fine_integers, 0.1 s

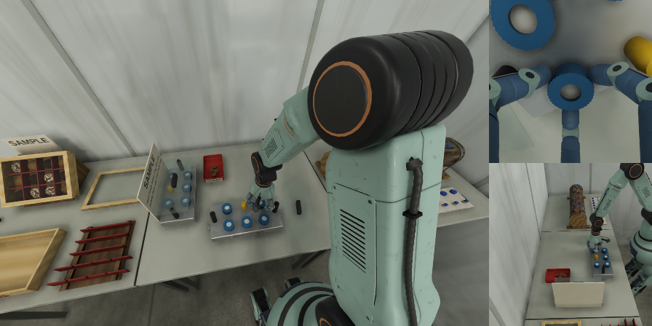R 359 42 885, -1 1 -100, 89 46 0, 41, tips 0 -29 147, 25 14 147, -25 14 146. Base. Camera 48 190 1519, 63 -17 -75, -25 -97 0
35888,4189,88480,-16356,-26726,-36,4130,0,-2855,14651,2482,1406,14686,-2498,1446,14639,0,0,0

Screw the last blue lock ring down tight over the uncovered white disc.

35884,4177,88475,-16356,-26725,-36,3574,0,-2655,14551,2082,1206,14486,-2198,1246,14539,4,25,2
